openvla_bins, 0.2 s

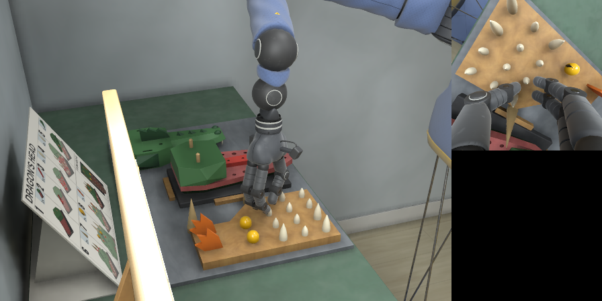R 97 118 1297, 1 92 39, -66 30 -69, 22, tips 0 -23 176, 15 21 178, -15 21 178. Base. Camera 809, -3 -87 -49

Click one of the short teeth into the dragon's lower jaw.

128 134 131 128 128 128 37 128 128 128 128 128 128 128 128 128 128 128 128
